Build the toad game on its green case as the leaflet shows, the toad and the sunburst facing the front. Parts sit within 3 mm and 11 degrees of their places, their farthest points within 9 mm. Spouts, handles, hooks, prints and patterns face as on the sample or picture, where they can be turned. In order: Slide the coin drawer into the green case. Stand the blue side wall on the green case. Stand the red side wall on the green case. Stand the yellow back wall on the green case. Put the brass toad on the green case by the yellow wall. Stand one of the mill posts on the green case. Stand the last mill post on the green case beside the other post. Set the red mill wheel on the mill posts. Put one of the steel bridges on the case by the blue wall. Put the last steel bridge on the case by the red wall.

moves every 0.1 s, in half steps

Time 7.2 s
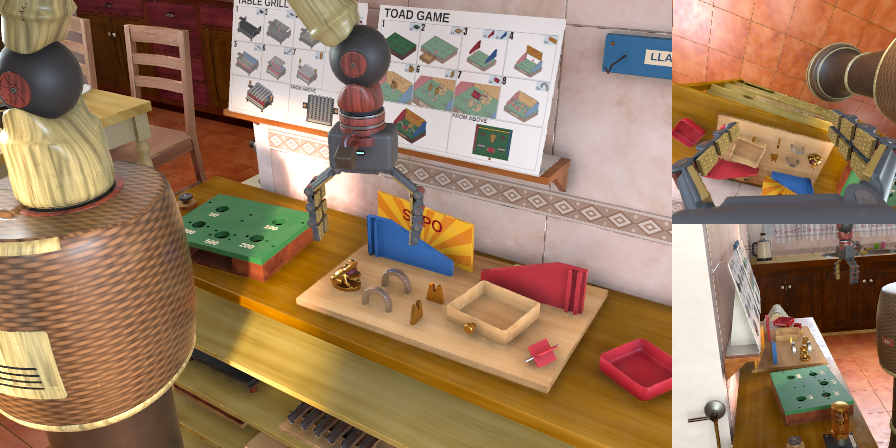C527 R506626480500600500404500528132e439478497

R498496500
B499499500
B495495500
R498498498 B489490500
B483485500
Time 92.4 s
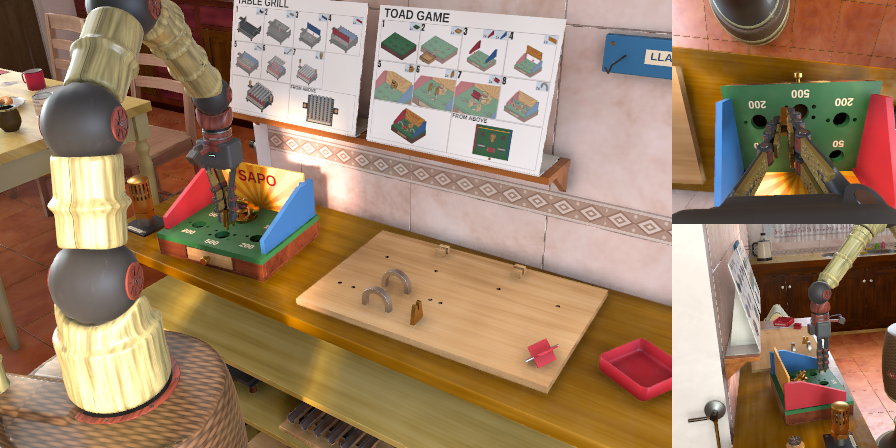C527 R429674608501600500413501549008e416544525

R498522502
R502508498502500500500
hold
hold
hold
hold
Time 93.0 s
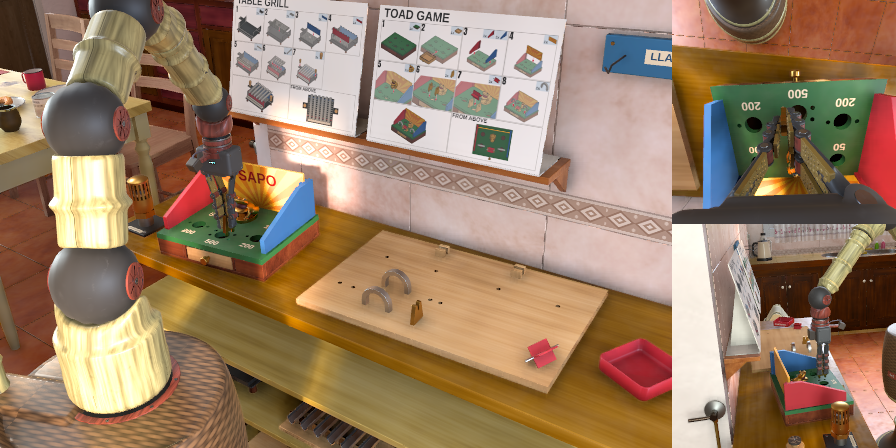C527 R428679609500600500413500550008e416545527

R504496498
R506496496
hold
hold
hold
R500502498
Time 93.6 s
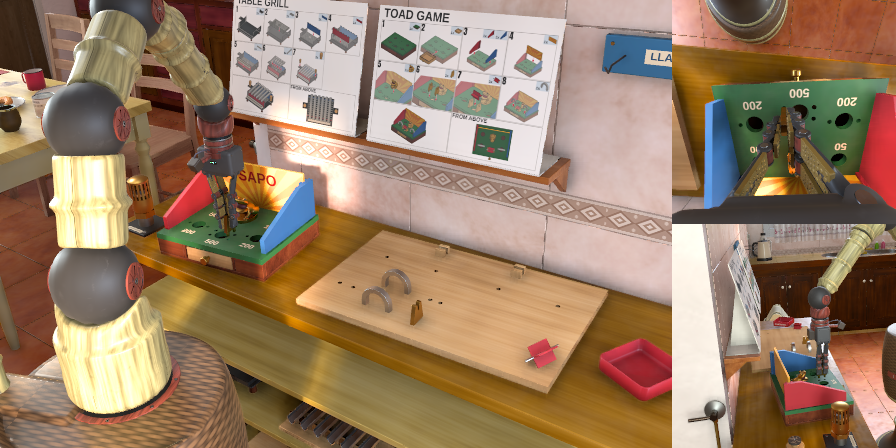C527 R429679609500600500413500550008e416545527

R502510498
R502514498
R502516498
R500522496
R500528492
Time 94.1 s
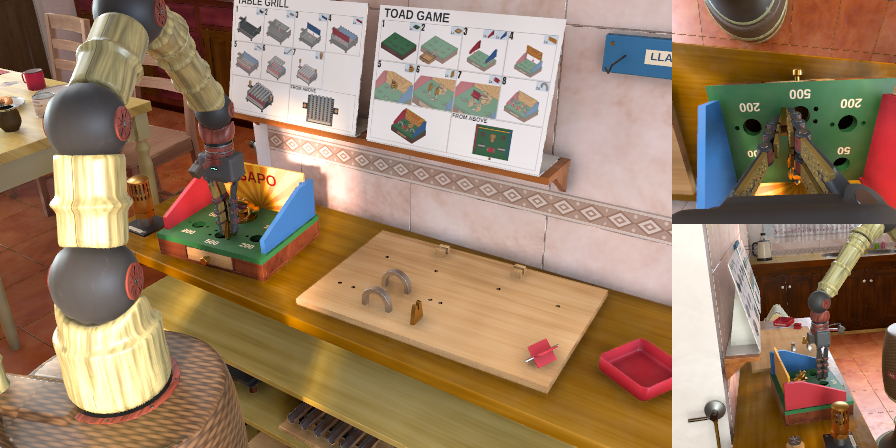C527 R429682610500600500413500550008e417547528

R500524494
R500514494
R502508496
R502500496
R502498496
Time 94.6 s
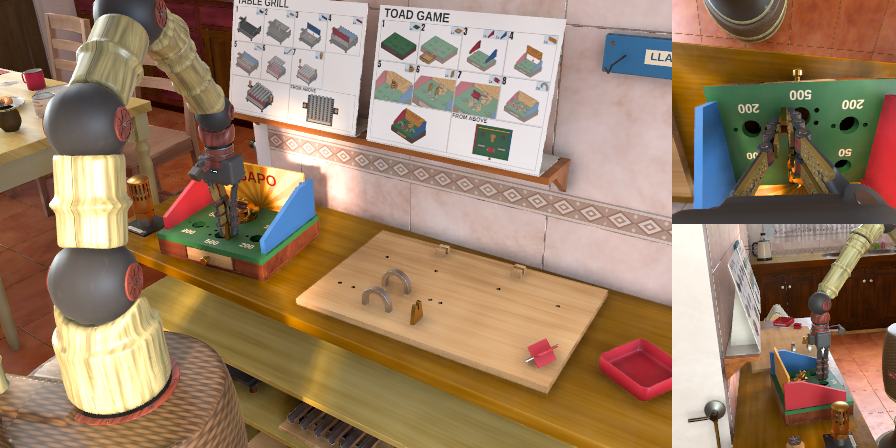C527 R429684610500600501413500550008e417548529

R502498496500500500500
hold
hold
R502498496500500500512
hold
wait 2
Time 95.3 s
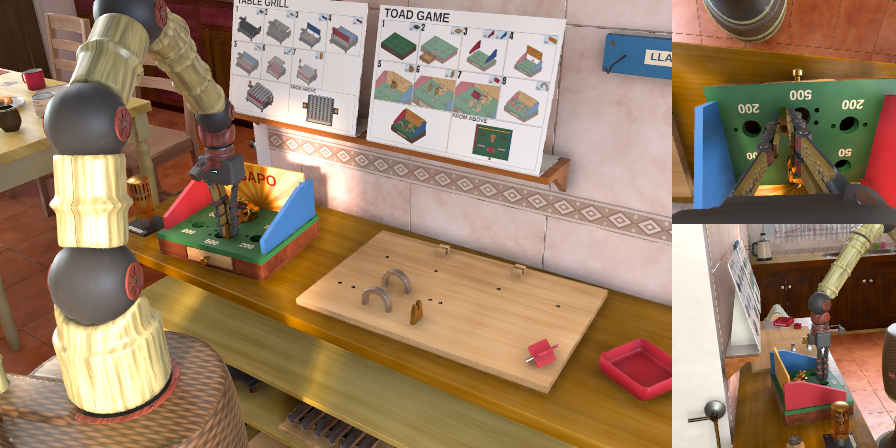C527 R429684609500600501413500550011e417547529

hold
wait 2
R500496498
hold
hold
R502486498500500500513
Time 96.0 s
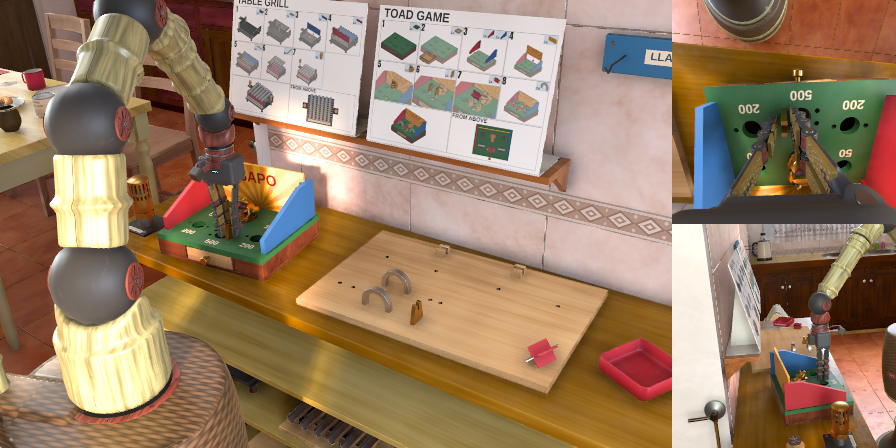C527 R429684609500600501413500550020e417547529

R502472498
R502452496
R507440490
R523442481
R544456464
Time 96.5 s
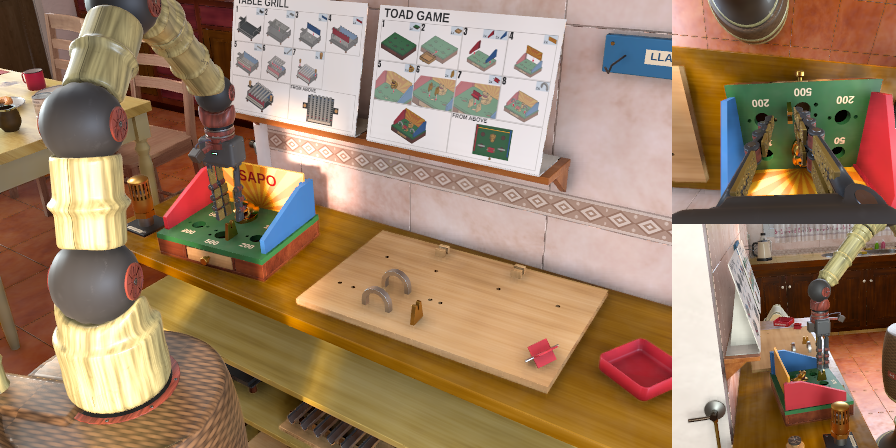C527 R431672608500600501413500550033e417542522

R565470449
R579478438
R586484432
R586490430
R586496430
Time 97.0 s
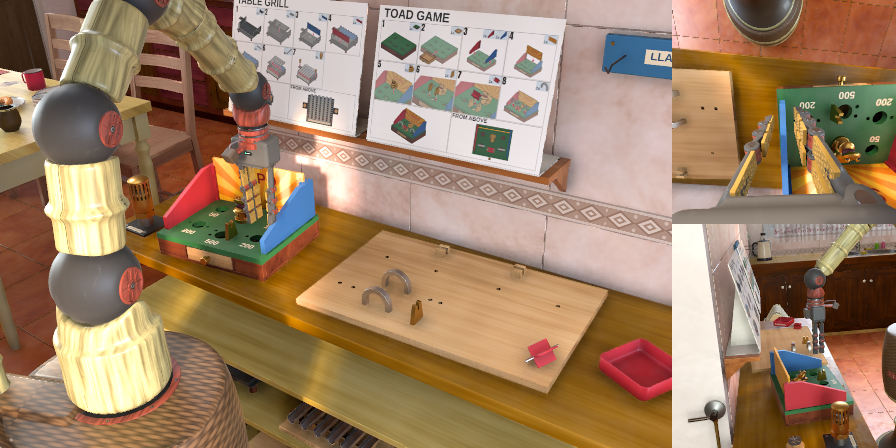C527 R453667590500600501413499550033e424536511

R586500430498502498500
R586502430498504498500
R586504430
R586504430500502500500
R586506430
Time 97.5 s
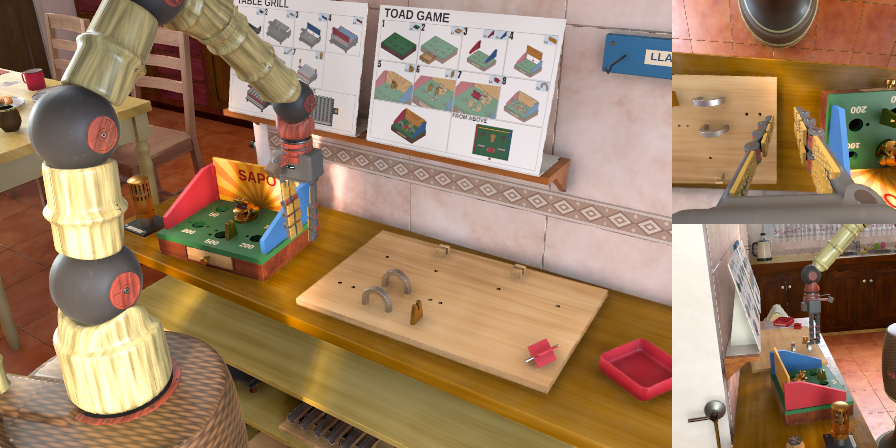C527 R477669571499600501415498552033e432534502

R586510430498502498500
R584510432498504498500
R584510432
R586510432498502498500
R586512432498502498500
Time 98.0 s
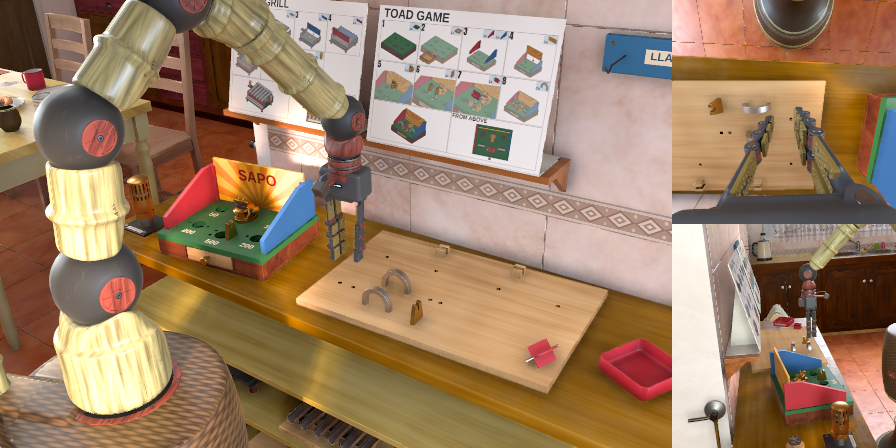C527 R497672555499600501416499554033e441536497

R586514434498504498500
R585512436
R587512438
R583512444
R573514452500502496500
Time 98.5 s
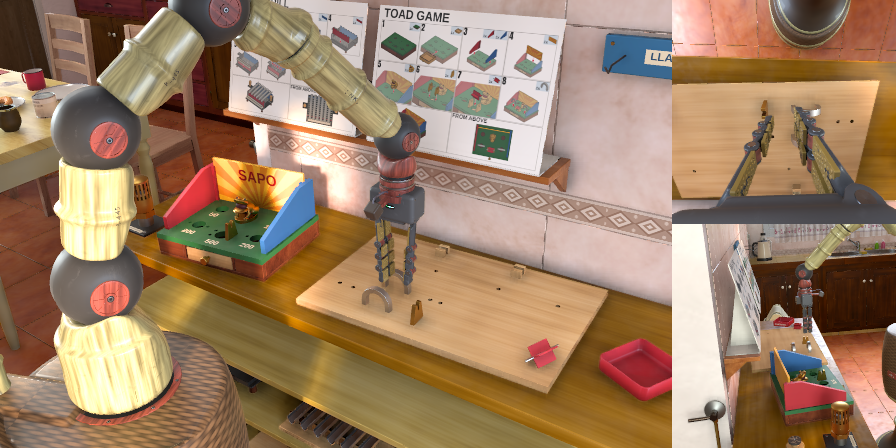C527 R521676538499600501417499555033e454540493

R556518465
R535524476498500498500
R517524489
R504518496
R498508500
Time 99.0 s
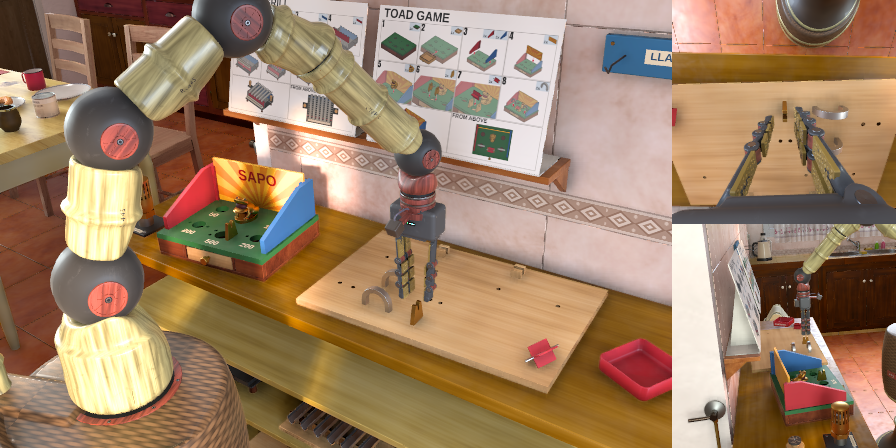C527 R530682533500600500417500556033e461544493

hold
hold
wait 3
R496496500
R494496500
hold
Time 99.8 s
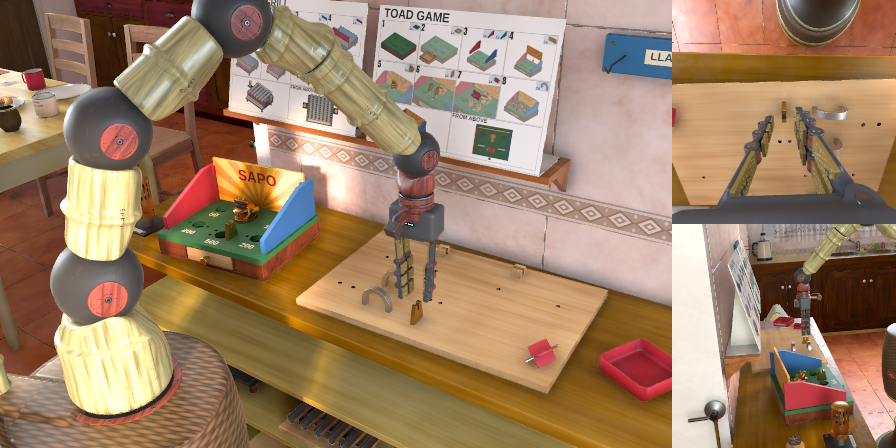C527 R530683533500600500417500556033e461544493

hold
R498496498
R498498498
R498514498500502500500
R498530498500504500500
R498540500
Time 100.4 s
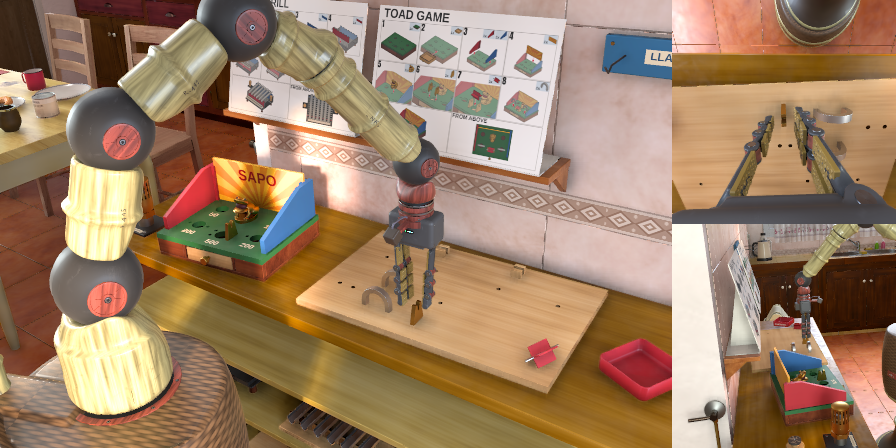C527 R530686533500600500418500557033e463546494

R498538500
R496532498
R496520498
R498508500
R498500500
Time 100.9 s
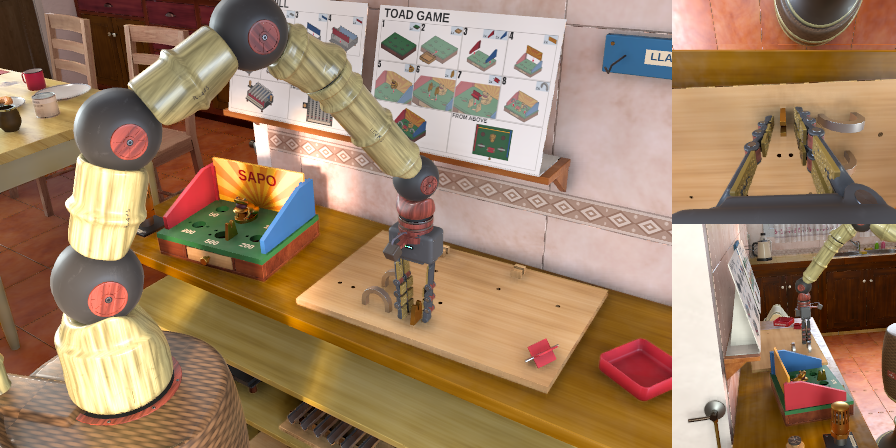C527 R529694533500600500418500557033e466550496

hold
hold
R498496498500500500467
hold
R498498498
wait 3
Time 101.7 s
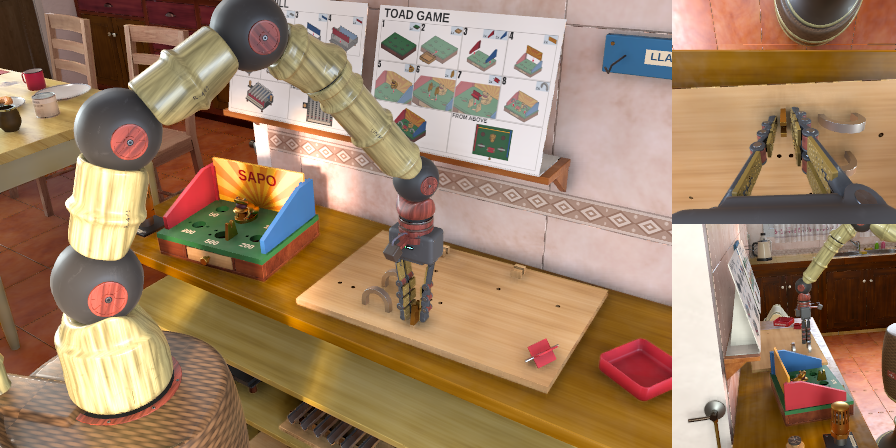C527 R529695533500600500418500557018e466550496

hold
hold
hold
hold
hold
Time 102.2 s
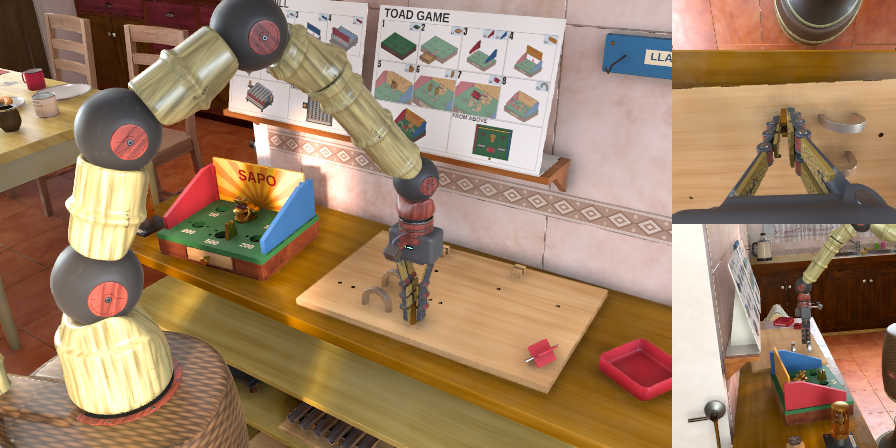C527 R529695533500600500418500557008e466550496

hold
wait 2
R498484500
R498470500
R494452504
R485438509
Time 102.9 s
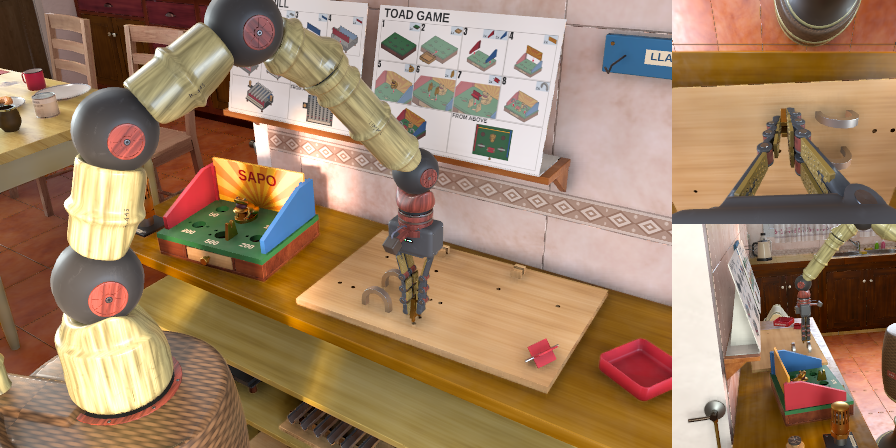C527 R529689533500600500418500557008e464547495

R463432526
R442436543500498500500
R427444554
R421452558
R417458560500498502500
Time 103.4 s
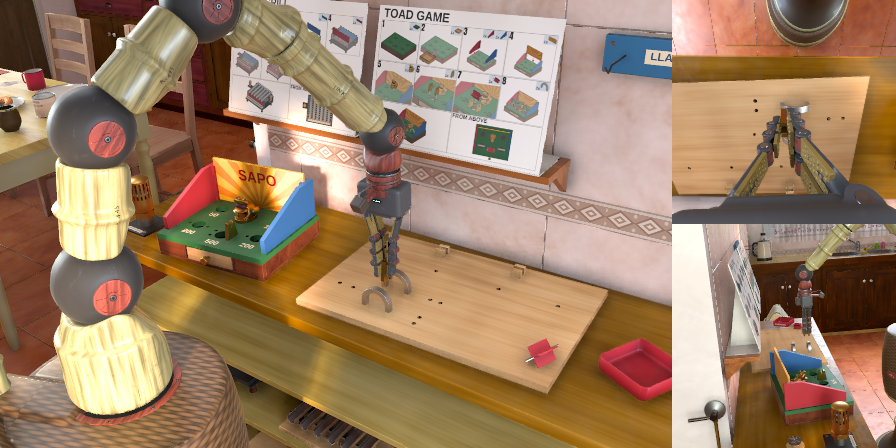C527 R516675543501600500418501557008e449538495

R415464560
R413468560502498502500
R411472561502498502500
R411474561
R411478563500498502500
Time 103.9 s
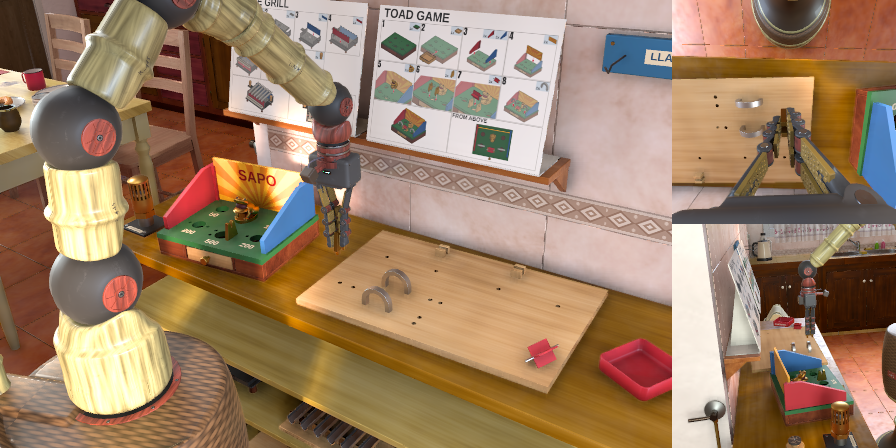C527 R491666562501600500417501555008e437534498

R411482563502496502500
R411484563
R409484561502498502500
R409486561
R411490563500498500500
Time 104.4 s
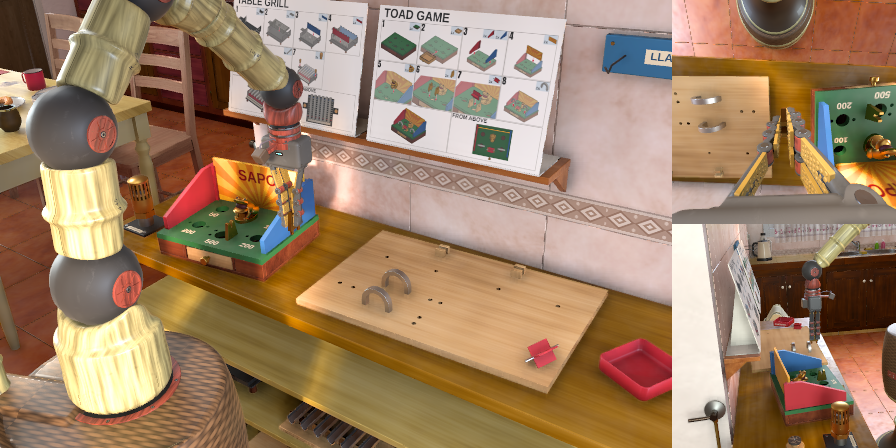C527 R467663579501600500415500553008e427533502

R411494563
R411498563502498502500
R411500563502496502500
R411502563
R411506563
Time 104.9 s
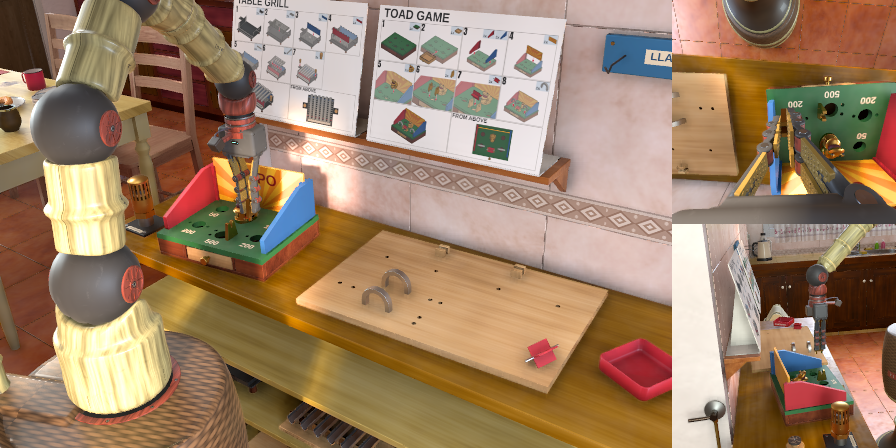C527 R442663597501600500414501551008e420536512

R413512564502498502500
R417518562
R421530558502498502500
R429538552
R450546537
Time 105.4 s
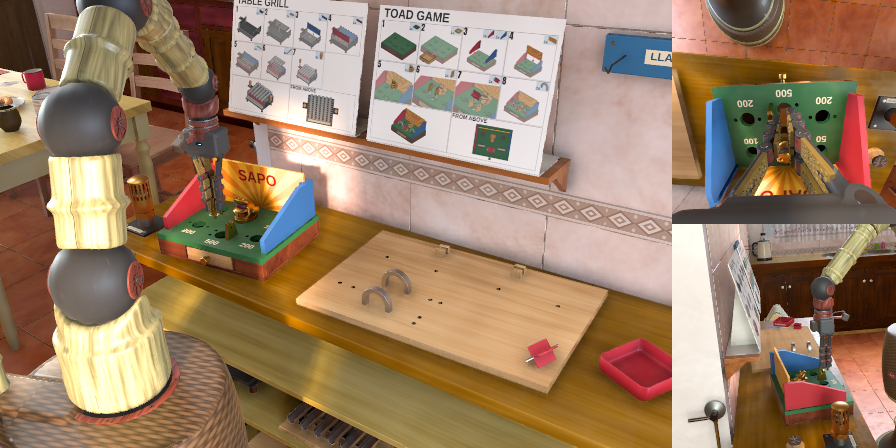C527 R420670613501600500414501550008e412543525

R471548521
R490538507
R498522500
R502508498
hold
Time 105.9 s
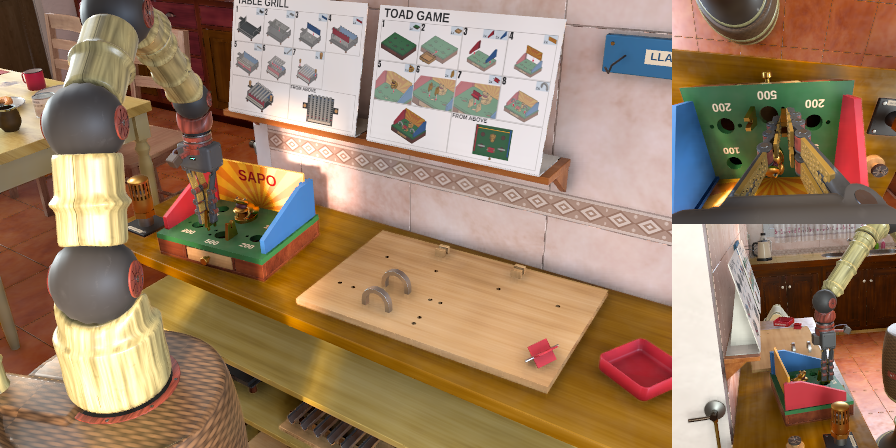C527 R416678616500600500413500550008e411548531

hold
hold
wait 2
R504496496
hold
hold
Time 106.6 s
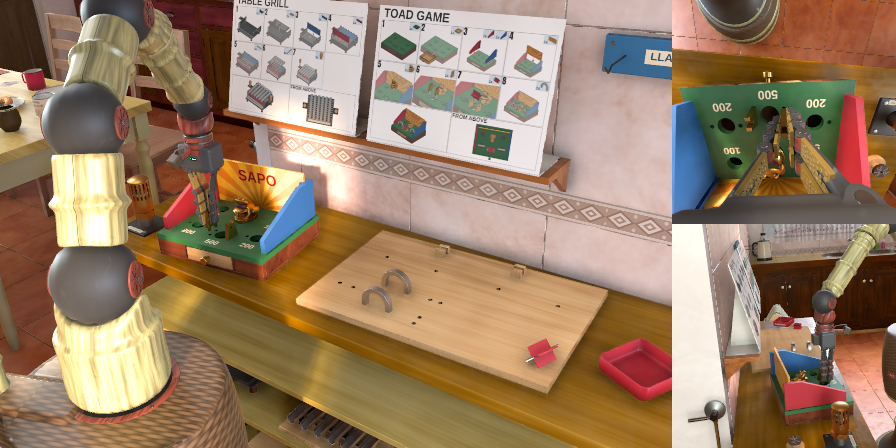C527 R416679616500600500413500550008e411548531

hold
R500502496
R502510496500502502500
R502514496
R502516498
R500522496
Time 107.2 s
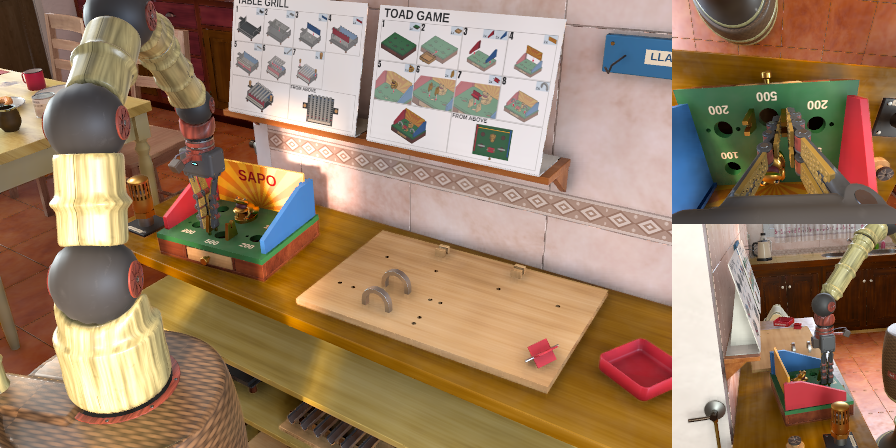C527 R416682616499600500414499551008e411549532

R500528494
R502520494
hold
R502506496
R502498496
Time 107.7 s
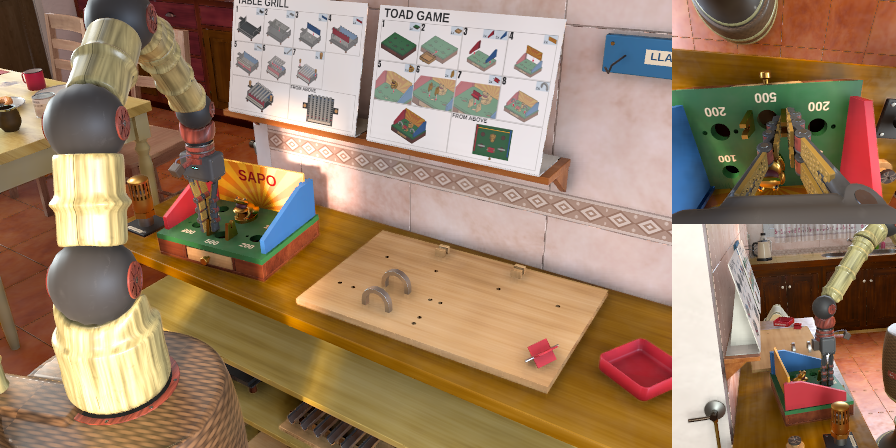C527 R416684616499600501414499551008e411550533

R502496496500500500500
hold
hold
R502496496500500500512
hold
hold
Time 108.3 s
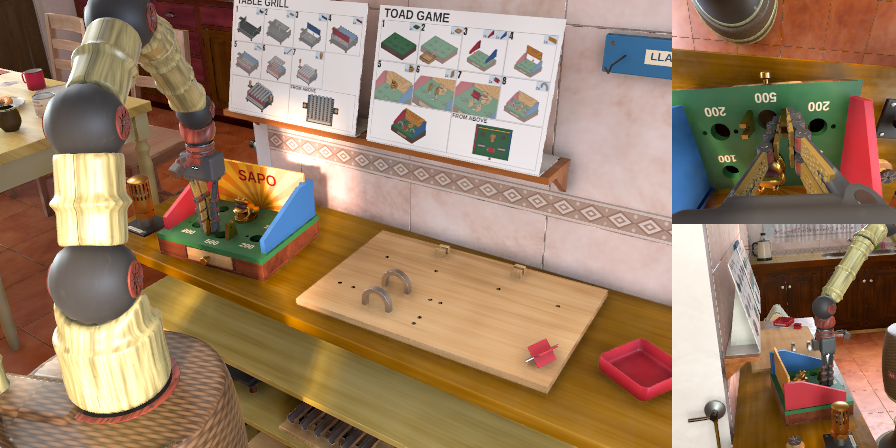C527 R416684616499600501414499551008e411550533

hold
hold
hold
hold
hold
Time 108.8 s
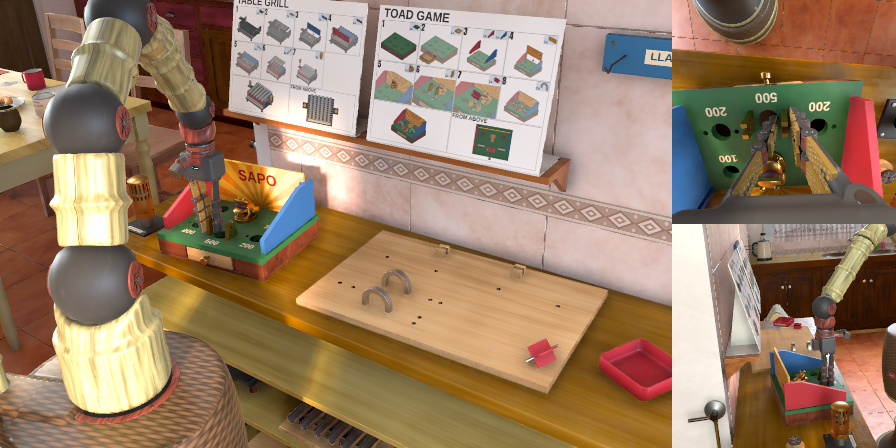C527 R416684616499600500414499551020e411550533

R502484498500500500525
R502470498
R504450496
R511440489
R529442477
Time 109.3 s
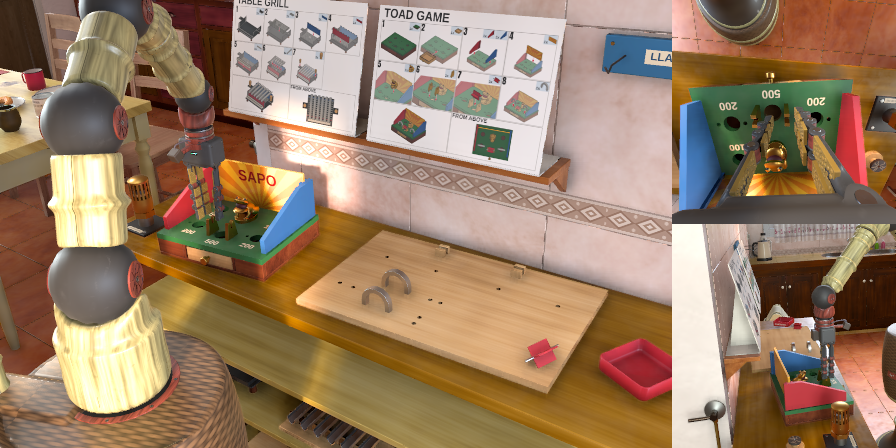C527 R418673615499600501414499551038e411546528

R550454461
R573466446
R585476436
R592484433
R594490433
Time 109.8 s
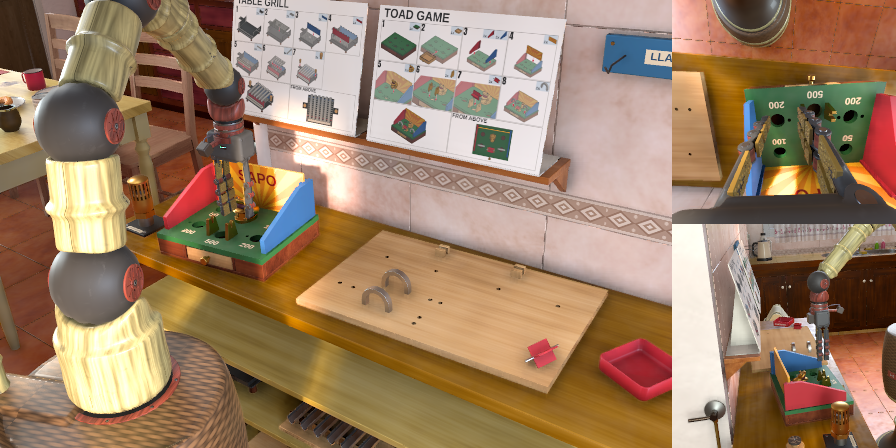C527 R439667600499600501414498551045e419538516

R594496433
R592500431
R592500431500502500500
R594500433502504500500
R594504433504508500500
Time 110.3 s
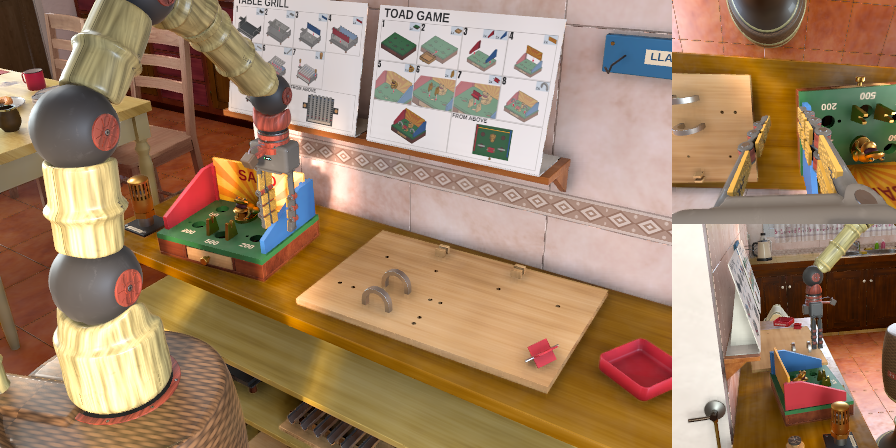C527 R464667582498600503415497553045e427535506

R592504433504512502500
R592506431506512502500
R592506433506512502500
R590506433504512502500
R592506435504510502500
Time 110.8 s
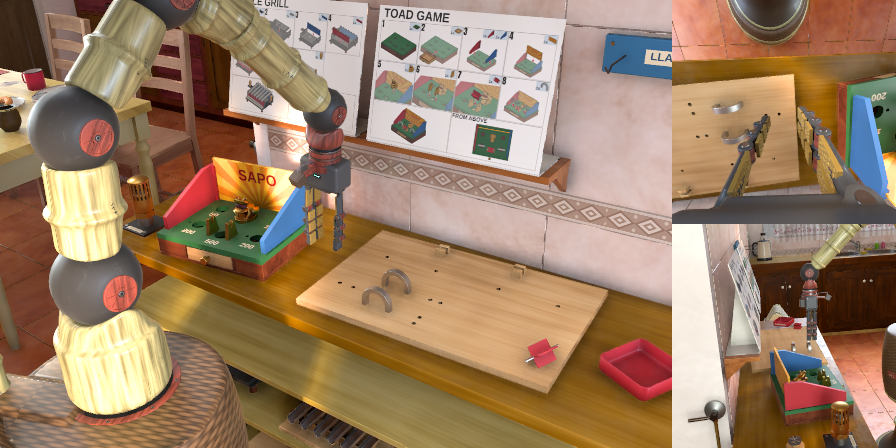C527 R486669565495600508421491561045e437535497

R592506435506510502500
R590506433506512504500
R590506433504512504500
R590506433504512502500
R590504435504512502500
